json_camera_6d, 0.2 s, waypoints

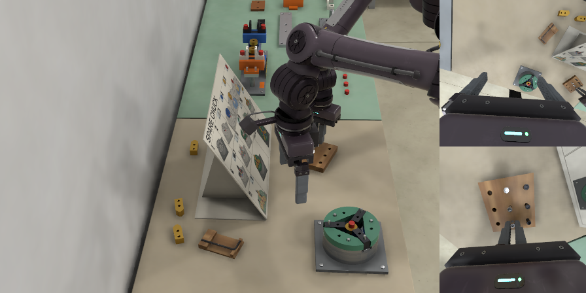R 291 -24 1844, 6 79 61, -84 -29 46, 9. L 142 59 1216, 6 79 61, -16 -59 79, 110. Base. Camera 1161, -5 -79 -61
{"right": {"position": [0.291, -0.024, 1.844], "rotation": [-0.538, 0.538, -0.649, -0.841, -0.292, 0.456], "gripper": 0.009}, "left": {"position": [0.142, 0.059, 1.216], "rotation": [-0.985, 0.144, -0.097, -0.164, -0.592, 0.789], "gripper": 0.110}, "base": [0.000, 0.000, 0.000]}

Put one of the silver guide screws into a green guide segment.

{"right": {"position": [0.290, -0.034, 1.836], "rotation": [-0.539, 0.537, -0.649, -0.841, -0.294, 0.455], "gripper": 0.000}, "left": {"position": [0.142, 0.059, 1.216], "rotation": [-0.985, 0.144, -0.097, -0.164, -0.592, 0.789], "gripper": 0.110}, "base": [0.000, 0.000, 0.000]}
